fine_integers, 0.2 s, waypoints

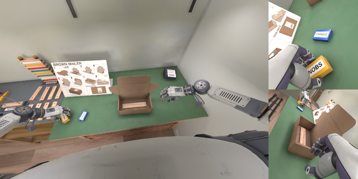R 395 -278 146, 8 24 -97, 32 91 26, 35, tips 15 22 125, 21 72 125, 4 72 125, -13 72 122, -27 74 109. L 428 478 29, 0 0 -100, -48 88 0, 37, tips 16 -18 124, 21 -70 125, 4 -69 125, -13 -69 122, -27 -67 110. Base. Head -9 54. Camera 122 -11 704, 58 -9 -81, -15 -99 0
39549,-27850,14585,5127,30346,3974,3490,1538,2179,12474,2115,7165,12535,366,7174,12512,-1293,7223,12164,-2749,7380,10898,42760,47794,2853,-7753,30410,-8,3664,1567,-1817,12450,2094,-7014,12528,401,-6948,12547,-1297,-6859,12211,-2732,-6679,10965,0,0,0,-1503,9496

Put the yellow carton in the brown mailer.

39527,-27866,14589,5126,30344,3978,3495,1515,2105,12460,2118,7159,12537,363,7164,12512,-1288,7181,12157,-2743,7398,10898,42788,47641,6233,-7763,30408,-21,2192,1477,-2626,12334,2093,-6630,12448,410,-6681,12473,-1287,-6730,12187,-2717,-6621,10959,-3,9,0,-1490,9484
